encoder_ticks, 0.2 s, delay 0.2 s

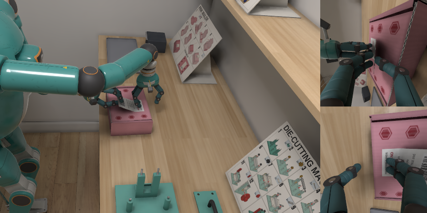R joints 93 27 -71 58 81 -84 -132, 598 -48 911, 10 1 -99, -99 -3 -10, 57, tips 0 -38 145, 12 36 146, -12 37 146. L joints 28 -8 -45 108 -46 -82 46, 476 -50 924, 91 3 -40, -40 -1 -92, 1, tips 0 10 145, 12 -9 146, -12 -8 147. Torso joints 473. Base. Camera 353 -1071 1723, 22 75 -62, 97 -18 13
3104,2358,1237,2711,2973,1094,545,57,0,-38,145,12,36,146,-12,37,146,2369,1953,1533,3280,1527,1117,2570,1,0,10,145,12,-9,146,-12,-8,147,473,0,0,2048

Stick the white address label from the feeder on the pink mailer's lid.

3097,2359,1232,2722,2961,1108,556,60,0,-39,145,12,39,148,-12,38,148,2369,1952,1530,3286,1523,1113,2567,26,0,25,145,12,-18,146,-12,-19,146,472,0,0,2048
